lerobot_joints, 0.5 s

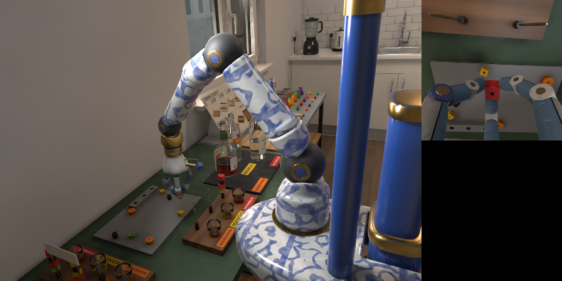R joints -8 29 -13 112 10 39 -76, 487 -20 128, 1 0 -100, 42 91 1, 20, tips 0 -17 146, 17 10 146, -15 8 146. Torso joints 535. Base. Camera -103 709 707, 48 -79 -39, -87 -48 -9
{"j1.pos": -8.1, "j2.pos": 28.5, "j3.pos": -13.2, "j4.pos": 112.5, "j5.pos": 10.2, "j6.pos": 39.3, "j7.pos": -76.3, "grip.pos": 14, "thumb_x.pos": 0.0, "thumb_y.pos": -17.4, "thumb_z.pos": 146.4, "index_x.pos": 16.9, "index_y.pos": 9.8, "index_z.pos": 146.4, "middle_x.pos": -15.1, "middle_y.pos": 8.3, "middle_z.pos": 146.3, "t1.pos": 535.1, "forward.pos": 0.0, "left.pos": 0.0, "turn_left.pos": 0.0}

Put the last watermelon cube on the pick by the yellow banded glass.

{"j1.pos": -3.7, "j2.pos": 15.2, "j3.pos": -17.3, "j4.pos": 123.7, "j5.pos": 6.7, "j6.pos": 41.9, "j7.pos": -78.8, "grip.pos": 4, "thumb_x.pos": 0.0, "thumb_y.pos": -14.2, "thumb_z.pos": 145.1, "index_x.pos": 11.7, "index_y.pos": 6.6, "index_z.pos": 144.1, "middle_x.pos": -10.7, "middle_y.pos": 6.3, "middle_z.pos": 144.3, "t1.pos": 535.0, "forward.pos": 0.1, "left.pos": 0.1, "turn_left.pos": 0.0}
